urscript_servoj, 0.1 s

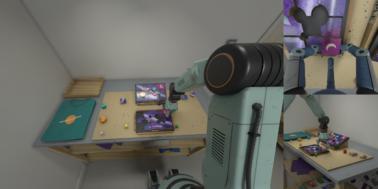R joints 2 25 113 1 33 26, 434 -19 51, 1 0 -100, 88 -48 1, 50, tips 0 -35 147, 30 19 147, -25 14 146. Torso joints 270. Base. Camera 52 205 678, 68 -4 -74, -6 -100 0
servoj([0.0436, 0.4301, 1.9799, 0.0169, 0.5771, 0.4468])
rq_move(166)
set_thumb([0.000, -0.035, 0.147])
set_index([0.030, 0.019, 0.147])
set_middle([-0.025, 0.014, 0.146])
set_torso([0.270])
set_base([0.000, 0.000, 0.0000])

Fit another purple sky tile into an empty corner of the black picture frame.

servoj([0.0430, 0.4388, 1.9786, 0.0172, 0.5696, 0.4467])
rq_move(192)
set_thumb([0.000, -0.031, 0.146])
set_index([0.027, 0.014, 0.146])
set_middle([-0.024, 0.014, 0.145])
